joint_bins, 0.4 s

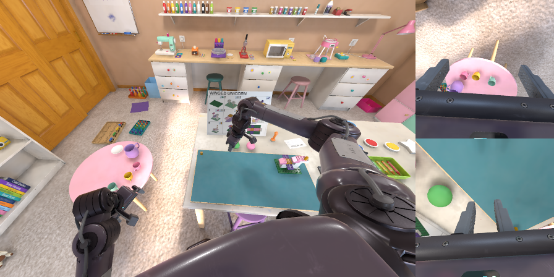R joints 62 55 -71 80 -76 -14 78, 525 -340 113, 8 5 -100, -51 86 0, 28. L joints -16 7 -11 131 12 -98 37, 395 186 157, 27 -3 -96, -56 81 -18, 110. Torso joints 782. Base. Head -22 48. Camera 128 -32 731, 62 -25 -75, -38 -93 0

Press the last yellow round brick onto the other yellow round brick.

139 67 115 75 137 119 138 66 128 128 127 128 128 128 129 255 128 128 128 128 128 128
